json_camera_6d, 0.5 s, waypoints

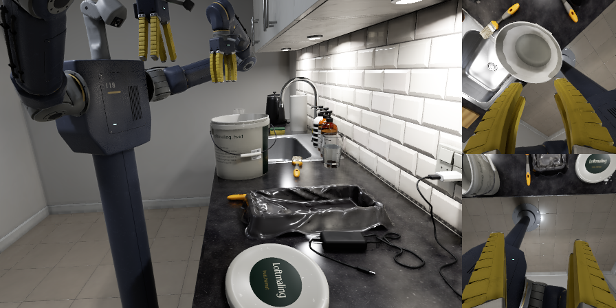R -192 -251 783, 6 96 27, -13 28 -95, 110. L -24 -283 1123, 6 96 27, -63 25 -73, 56. Camera 409, -6 -96 -27
{"right": {"position": [-0.192, -0.251, 0.783], "rotation": [0.989, -0.019, -0.146, -0.135, 0.279, -0.951], "gripper": 0.110}, "left": {"position": [-0.024, -0.283, 1.123], "rotation": [0.773, 0.127, -0.622, -0.631, 0.250, -0.734], "gripper": 0.056}}

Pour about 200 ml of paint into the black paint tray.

{"right": {"position": [-0.179, -0.208, 0.724], "rotation": [0.836, 0.101, -0.539, -0.545, 0.261, -0.797], "gripper": 0.110}, "left": {"position": [0.001, -0.244, 1.106], "rotation": [0.966, 0.014, -0.258, -0.252, 0.280, -0.926], "gripper": 0.055}}
